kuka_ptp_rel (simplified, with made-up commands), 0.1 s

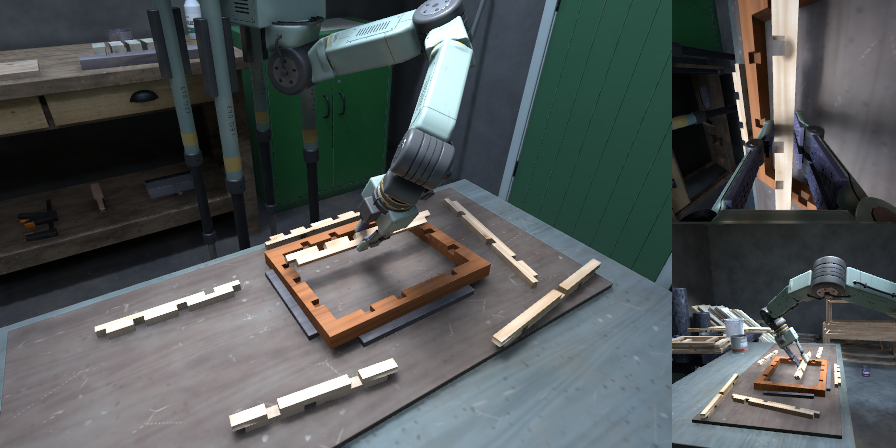R joints -20 110 112 92 46 91 -134, 610 -173 84, -51 15 -85, 81 -24 -53, 23. Torso joints 582. Base. Camera 1028 -672 538, -59 59 -55, 71 71 0

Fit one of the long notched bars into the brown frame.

PTP_REL {A1 -0.04, A2 -0.09, A3 0.08, A4 -0.05, A5 -0.05, A6 -0.12, A7 -0.13}
GRIP(0.0)
